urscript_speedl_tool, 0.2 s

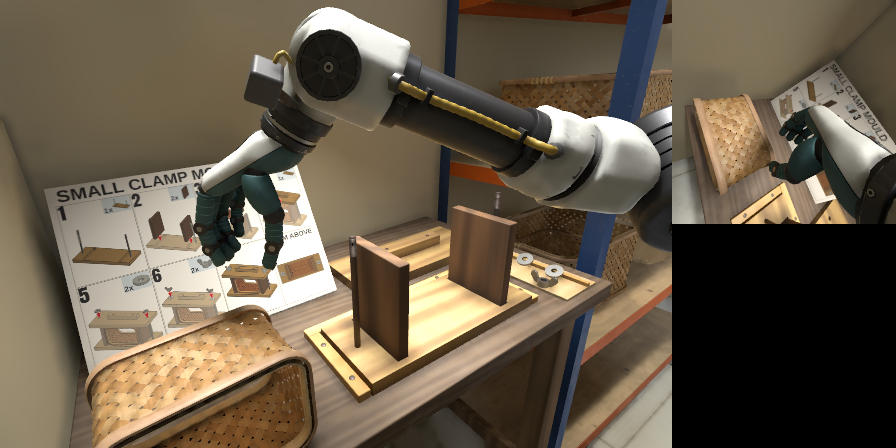R -112 164 350, -3 100 -6, -96 -2 29, 44, tips 15 18 124, 21 76 125, 4 76 125, -12 77 122, -28 79 109. Base. Camera 379, -2 36 93, 100 6 0

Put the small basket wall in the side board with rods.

speedl(in_tool([0.131, 0.031, 0.027, -0.09, -0.12, 0.72]), a=5)
rq_move(139)
set_thumb([0.000, 0.000, 0.000])
set_index([0.000, 0.000, 0.000])
set_middle([0.000, 0.000, 0.000])
set_ring([0.000, 0.000, 0.000])
set_little([0.000, 0.000, 0.000])
set_base([0.000, 0.000, 0.00])
